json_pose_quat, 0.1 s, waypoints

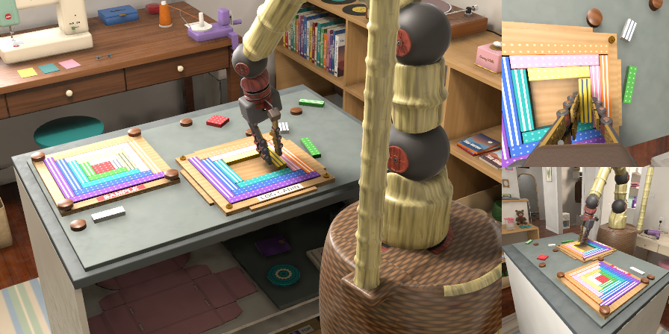R 497 -41 57, 3 -25 -97, -22 -95 23, 24. Base. Camera -697 990 920, 68 -54 -50, -64 -77 -3
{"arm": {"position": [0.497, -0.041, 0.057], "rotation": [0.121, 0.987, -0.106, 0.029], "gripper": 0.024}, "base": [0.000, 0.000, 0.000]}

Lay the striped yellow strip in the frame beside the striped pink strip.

{"arm": {"position": [0.499, -0.043, 0.047], "rotation": [0.117, 0.988, -0.103, 0.002], "gripper": 0.019}}
